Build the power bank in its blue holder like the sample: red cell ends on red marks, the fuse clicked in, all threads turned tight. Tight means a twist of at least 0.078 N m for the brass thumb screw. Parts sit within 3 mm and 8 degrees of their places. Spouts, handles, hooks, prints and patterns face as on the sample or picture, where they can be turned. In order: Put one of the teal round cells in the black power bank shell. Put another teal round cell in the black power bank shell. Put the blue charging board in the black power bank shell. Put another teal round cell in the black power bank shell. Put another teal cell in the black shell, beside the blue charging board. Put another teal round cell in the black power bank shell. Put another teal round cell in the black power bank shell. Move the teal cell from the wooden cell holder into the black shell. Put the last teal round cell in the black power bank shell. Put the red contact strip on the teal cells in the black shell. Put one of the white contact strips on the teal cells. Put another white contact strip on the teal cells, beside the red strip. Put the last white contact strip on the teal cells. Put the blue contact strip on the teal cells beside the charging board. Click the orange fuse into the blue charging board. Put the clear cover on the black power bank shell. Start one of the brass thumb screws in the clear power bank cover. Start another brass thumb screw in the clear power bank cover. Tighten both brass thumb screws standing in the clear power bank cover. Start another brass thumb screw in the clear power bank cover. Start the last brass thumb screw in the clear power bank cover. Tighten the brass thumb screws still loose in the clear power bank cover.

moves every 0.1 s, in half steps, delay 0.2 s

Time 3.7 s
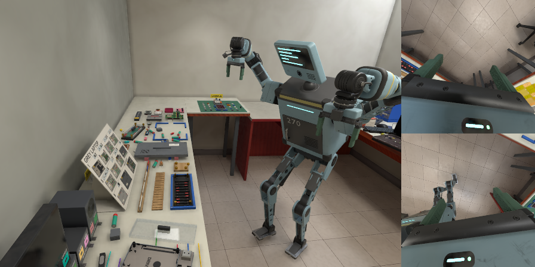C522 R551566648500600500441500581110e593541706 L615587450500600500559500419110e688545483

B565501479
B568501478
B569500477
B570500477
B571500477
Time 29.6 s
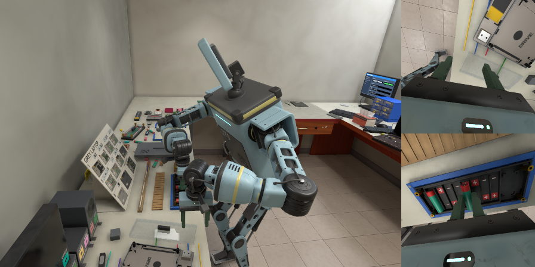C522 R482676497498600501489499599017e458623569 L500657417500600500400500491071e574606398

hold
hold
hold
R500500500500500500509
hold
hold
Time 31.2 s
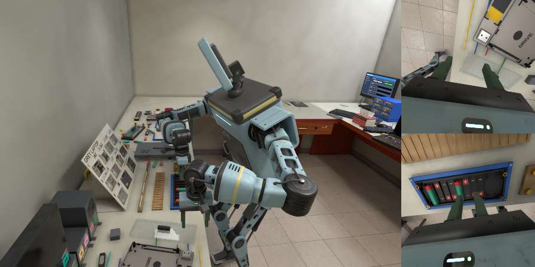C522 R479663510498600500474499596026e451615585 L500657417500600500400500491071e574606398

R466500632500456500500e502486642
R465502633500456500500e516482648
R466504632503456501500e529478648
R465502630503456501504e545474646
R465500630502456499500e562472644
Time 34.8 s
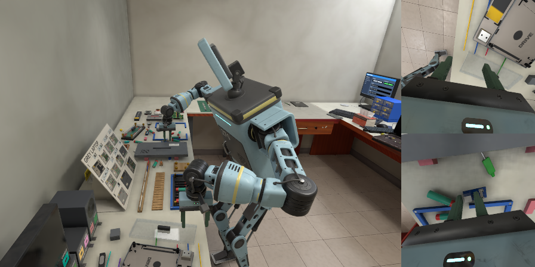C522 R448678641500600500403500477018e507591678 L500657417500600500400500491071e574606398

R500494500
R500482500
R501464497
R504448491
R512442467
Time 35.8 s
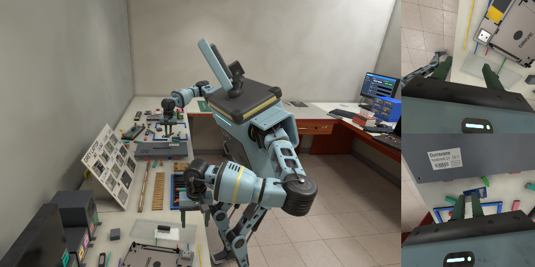C522 R454662620499600500402499479016e503592677 L500657417500600500400500491071e574606398

R536500376499504498500
R537500375499504498500e398536432
R537502375500504500500e393530415
R537500375500504500500e394530400
R540500376499504498500e404532388
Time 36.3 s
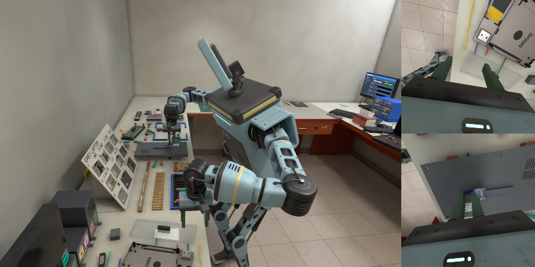C522 R462662589500600500402500482016e476601661 L500656417500600500400500491071e574606398

R543500377497504499500
R543500377497504499500
R545500376499504498500
R545500376499504498500
R546502378500504500500e471518352
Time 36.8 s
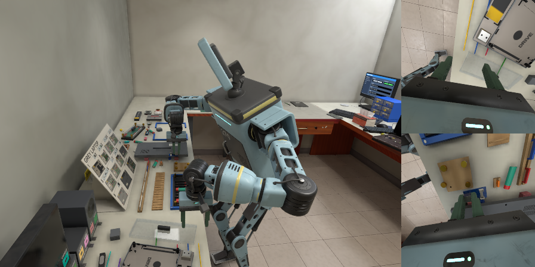C522 R472662555500600500401500486016e454610626 L500657417500600500400500491071e574606398

R543512386e484514365
R536524401499502498500
R526530429
R514532463
R504524486498500501500
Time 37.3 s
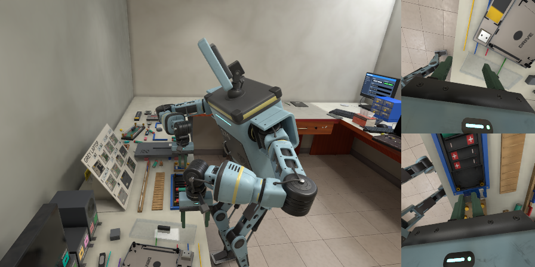C522 R483665525500600501401500489016e450616593 L500657417500600500400500491071e574606398

hold
hold
R500500500
hold
R500504500
R503512501
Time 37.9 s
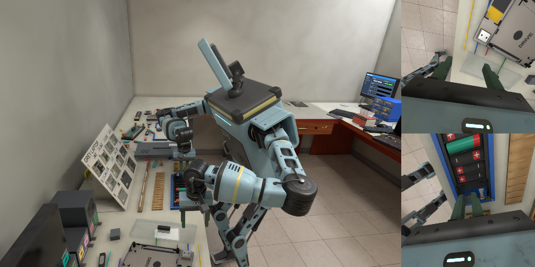C522 R484669522500600500401500489016e451617591 L500657417500600500400500491071e574606398

R504522500501500502500
R504532500
R502530499
R500524500
R500514500
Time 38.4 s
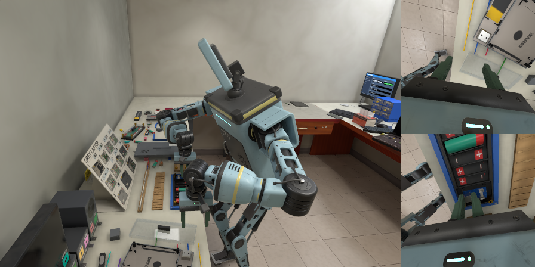C522 R484676522499600501401499488016e452621591 L500657417500600500400500491071e574606398

hold
hold
R500502500500500500509
hold
hold
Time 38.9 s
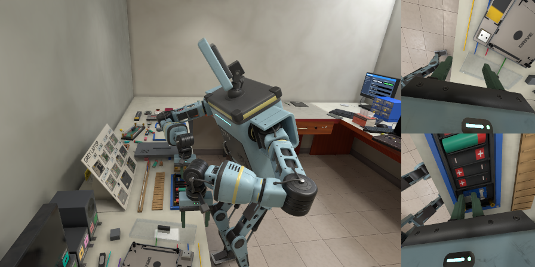C522 R484677522499600501401499488025e452622591 L500657417500600500400500491071e574606398

hold
R500492500
R500480500
R497464506
R492448515500502500500
R481442540500508500505
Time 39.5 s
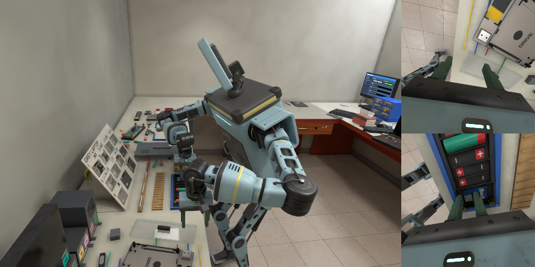C522 R484674522499600501401499488025e452620592 L500657417500600500400500491071e574606398

R463448574500514500500e488460584
R451464603500520500504
R446482615500522500500
R445496618502522499505
R445500618502522499500
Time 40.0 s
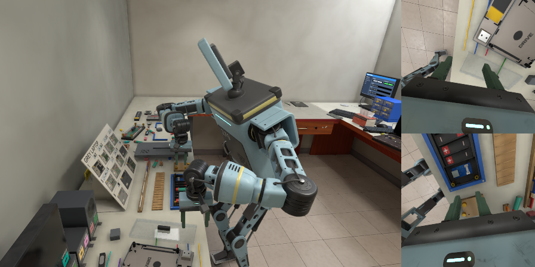C522 R476662540499600500400499501034e451611617 L500657417500600500400500491071e574606398

R445502618501522502505e557472635
R444500619501522502500e568466627
R444500619502522499505e576464616
R442500620502522499500
R443500617501522502505
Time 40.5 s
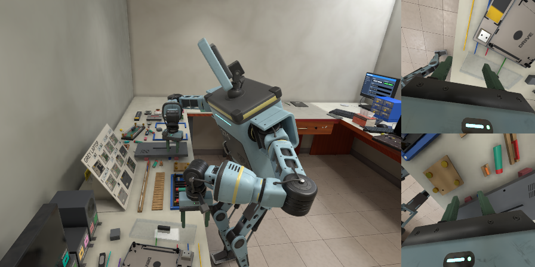C522 R460662576500600500403500524049e469604653 L500657417500600500400500491071e574606398

R443500617501522502500
R444500619500522500505
R444500619500522500500
R444498616500522500505
R444500616500522500500
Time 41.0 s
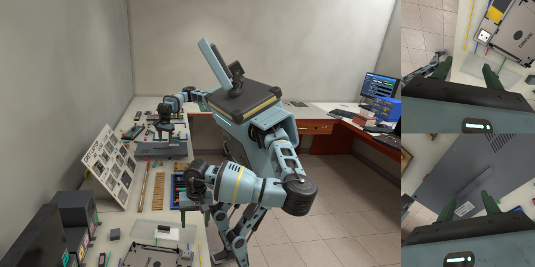C522 R447662606500600500409500542059e490597671 L500657417500600500400500491071e574606398

R444500616501522502504
R443500617501522502500
R444500619502522499505
R444500616500522500500
R444500616500522500505
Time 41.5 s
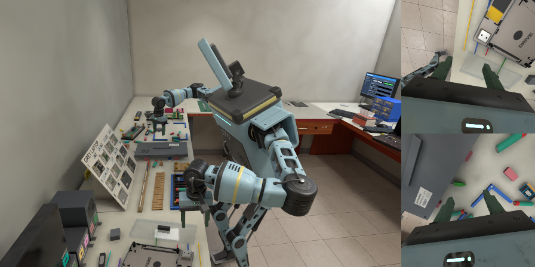C522 R432662639500600500420500560073e499593675 L500657417500600500400500491071e574606398

R443502617500524500500
R447510608501522502504
R453518598501518502500
R465524571502514499500
R480526538502508499500
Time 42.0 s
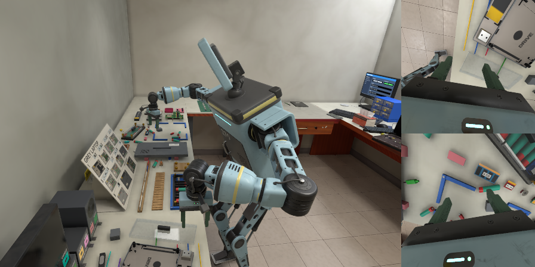C522 R418663670500600499434500575082e493596672 L500657417500600500400500491071e574606398

R490522515
R496510505501500502500
hold
hold
hold
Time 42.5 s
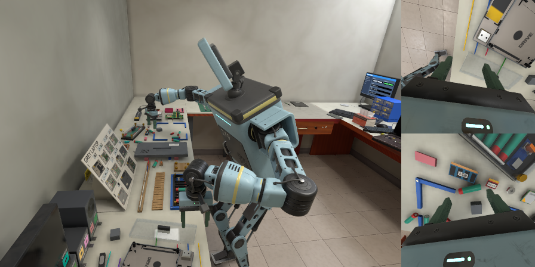C522 R414667679500600500438500578082e490598670 L500657417500600500400500491071e574606398

R500506500
R500512500500500500491
R501522502500498500500
R502530504
R502530504500498500500
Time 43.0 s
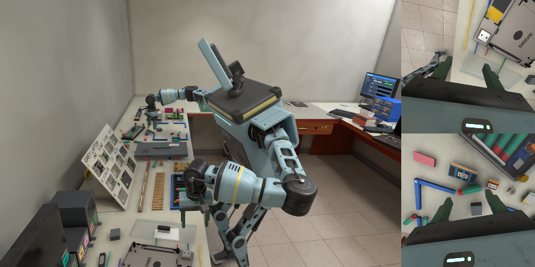C522 R414670679500600500437500578073e489599670 L500657417500600500400500491071e574606398

R501526502
R500520500
R502514499
R501510497
R503508496
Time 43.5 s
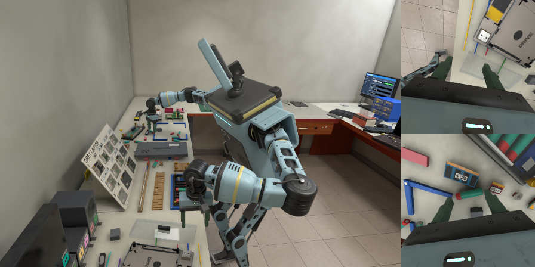C522 R415677679500600500437500577073e488600670 L500657417500600500400500491071e574606398

R503506496
hold
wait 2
R500500500500500500487
hold
hold
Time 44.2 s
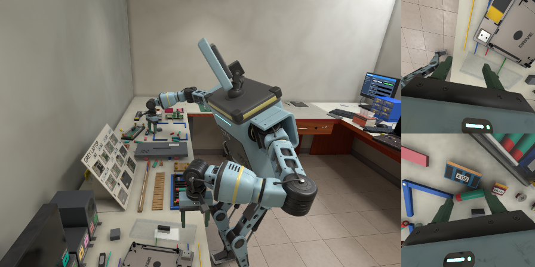C522 R415678679500600500437500577072e488600670 L500657417500600500400500491071e574606398

hold
R500492500
R500480500
R501464497
R504448491500498500500
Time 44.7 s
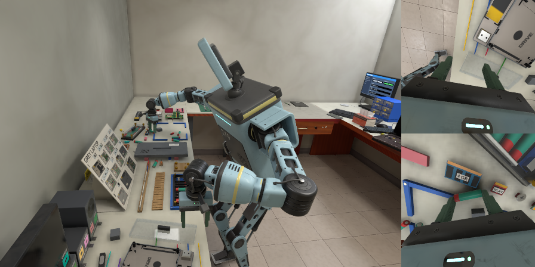C522 R415675678500600500437500577063e489600670 L500657417500600500400500491071e574606398

R515442465500494500500
R530446429500488500500
R542460400500482500500
R549478388500480500500
R549494380499480498500
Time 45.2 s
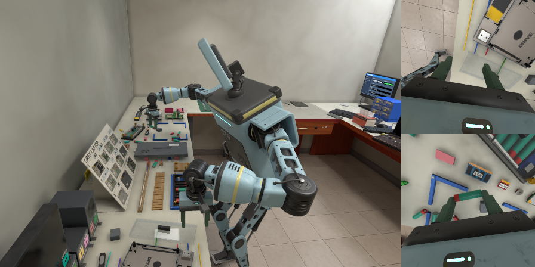C522 R422662661499600500429499570063e496594674 L500657417500600500400500491071e574606398

R549500380499480498500
R550502378499480498500
R552502377499480498500
R552502377500478500500
R551500379500478500500
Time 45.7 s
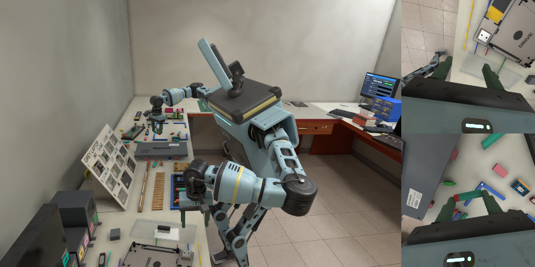C522 R433662631500600500418500557063e496594674 L500657417500600500400500491071e574606398

R549500380499480498500
R549502380499480498500e443526465
R551502379499480498500e433526452
R548498379500480500500e428534443
R551502379499480498500
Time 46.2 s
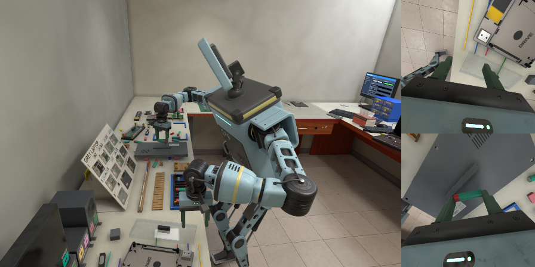C522 R446662598500600501408499540063e482601666 L500657417500600500400500491071e574606398

R551502379497480499500
R551500379497480499500
R549498380500480500500
R548498379500480500500e435528378
R548500379499480498500
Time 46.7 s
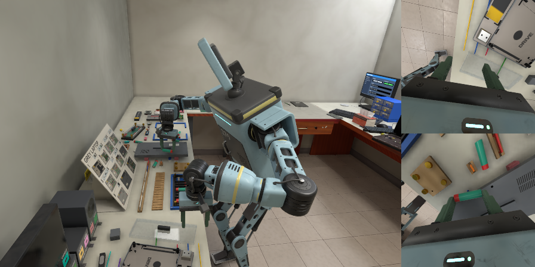C522 R461662561500600500402500520063e462612641 L500657417500600500400500491071e574606398

R551500379499478498500
R551500379499478498500
R551500379500480500500
R551502379498480501500
R547512389497480499500e505506379
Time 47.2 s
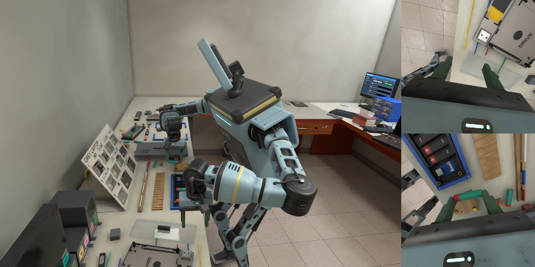C522 R474662528500600501400500500063e451618604 L500657417500600500400500491071e574606398

R543524402499484498500
R530530429499488498500
R516532462
R504524486498498501500
R501512497
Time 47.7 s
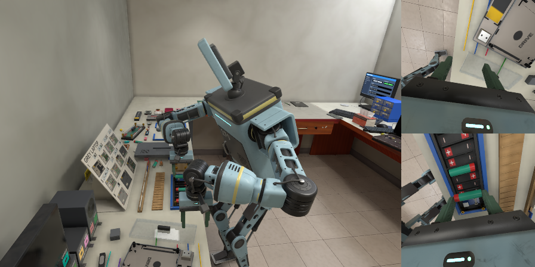C522 R481669509500600501401500489063e454621580 L500657417500600500400500491071e574606398

R500502500
hold
hold
R500508500
R500518500501500502500
R500526500
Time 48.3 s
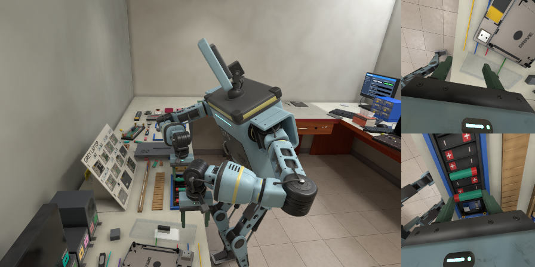C522 R481670509500600500401500489063e454622580 L500657417500600500400500491071e574606398

R500528500501500502500
R498526501
R500518500
R500508500
R500502500
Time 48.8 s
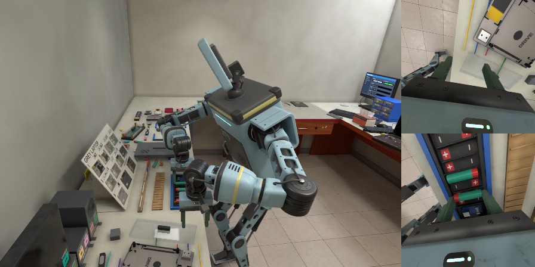C522 R481677509499600501401499489063e455625580 L500657417500600500400500491071e574606398

hold
hold
R500502500500500500510
hold
hold
hold
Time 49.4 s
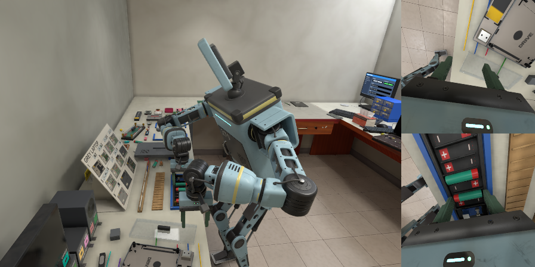C522 R481677509499600501401499489073e455626580 L500657417500600500400500491071e574606398

R500492500
R500480500
R498462508
R494444519
R485440549
R472450588e477468585
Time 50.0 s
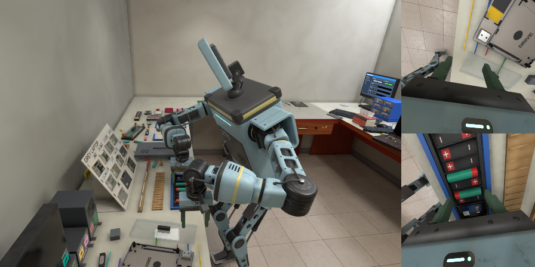C522 R481671510499600501401499489073e454622582 L500657417500600500400500491071e574606398

R464468615
R462486627501500502500
R462498632
R461502630
R461502630
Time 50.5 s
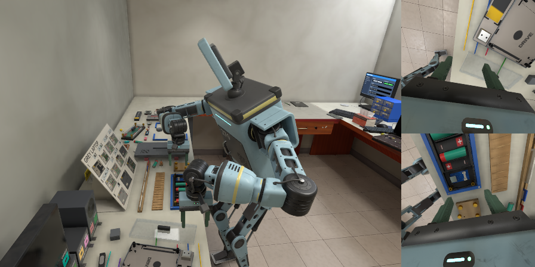C522 R472661541498600501401498489073e452616614 L500657417500600500400500491071e574606398

R461500630e554464646
R464500631e570456642
R466500632e585456633
R472502633501502502500e599452621
R479500634
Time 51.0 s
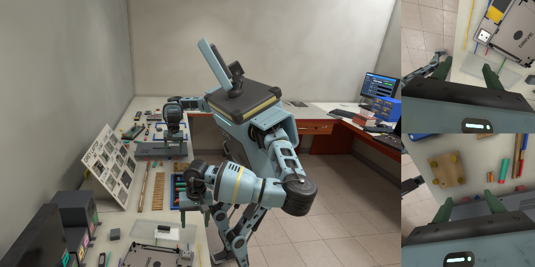C522 R464661573499600500401499489073e469607653 L500657417500600500400500491071e574606398

R484498636502500499505
R491500635502500499500
R495500634
R498500635
R501500636500500500504e611450529
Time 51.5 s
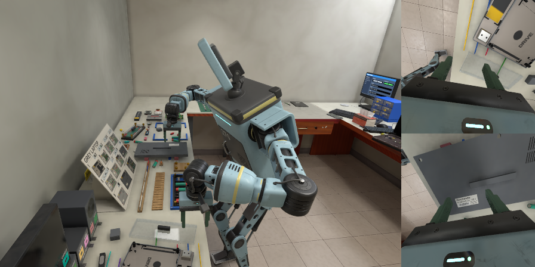C522 R460662613499600500401499490078e502592676 L500657417500600500400500491071e574606398

R502500635e600460517
R501506629e579468507
R503516614502500499500e556478504
R501522586
R499528548
